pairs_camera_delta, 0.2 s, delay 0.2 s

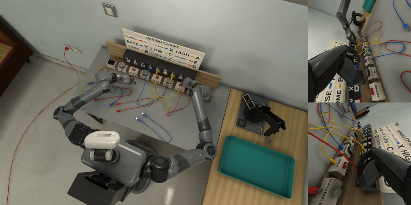R 240 -140 1277, 16 -19 97, -86 -51 4, 1, tips 17 33 108, 25 55 110, 6 45 64, -13 42 57. L -173 -157 1228, 22 -18 96, -97 -12 21, 15, tips 18 -24 108, 26 -68 109, 6 -43 74, -13 -40 66. Base. Camera 2108, 0 -34 -94

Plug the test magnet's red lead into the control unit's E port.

R: position x=+3 y=-8 z=+2 rotation rx=+3.8 ry=+1.7 rz=-0.7 grip=-1 thumb thumb_x=+3 thumb_y=+18 thumb_z=-9 index index_x=-1 index_y=-18 index_z=-12 middle middle_x=+0 middle_y=+0 middle_z=+0 ring ring_x=+0 ring_y=-1 ring_z=+0 | L: position x=+0 y=+0 z=+0 grip=+1 thumb thumb_x=+0 thumb_y=+1 thumb_z=+0 middle middle_x=+0 middle_y=+0 middle_z=+0 ring ring_x=+0 ring_y=+0 ring_z=+0 | base forward=+0 left=+0 turn_left=+0.0
